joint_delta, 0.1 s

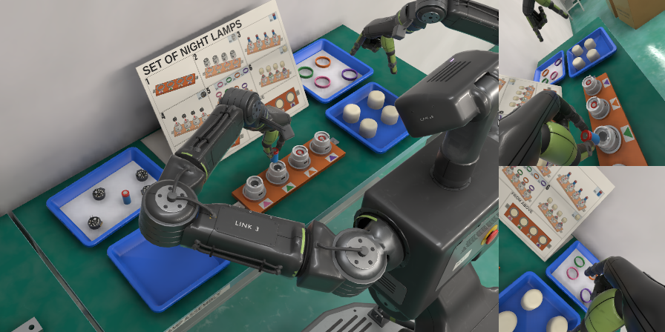R joints 104 78 -80 120 84 -78 34, 432 -309 170, -1 0 -100, 98 18 -1, 72, tips 15 -12 123, 15 106 124, 6 43 74, -10 40 66, -21 39 60. L joints 108 42 -99 112 112 -52 -13, 407 47 116, -1 1 -100, -19 98 1, 6, tips 15 -31 124, 16 -58 125, 6 -45 63, -10 -43 56, -22 -42 51. Torso joints 288. Base. Camera -256 712 1106, 50 -44 -75, -66 -75 0

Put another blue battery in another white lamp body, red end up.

R500500500500500500501499t500500500i500500500m500500500r500500500l500499500 L489493495511482521516494t502489497i502512496m500500500r500500500l501500501
